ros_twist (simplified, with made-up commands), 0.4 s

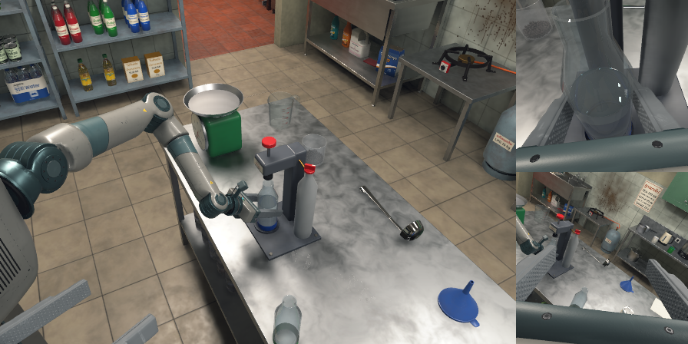R 485 -41 643, 29 93 -21, 94 -24 26, 128. L 490 704 99, 53 68 -51, 79 -62 -1, 71. Camera 746 -238 1112, -23 71 -66, 95 31 0

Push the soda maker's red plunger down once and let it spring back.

right_twist: {linear: {x: 0.000, y: 0.000, z: 0.000}, angular: {x: 0.00, y: 0.00, z: 0.00}}
right_gripper: {position: 0.128}
left_twist: {linear: {x: -0.001, y: 0.000, z: -0.001}, angular: {x: 0.00, y: 0.00, z: 0.00}}
left_gripper: {position: 0.104}
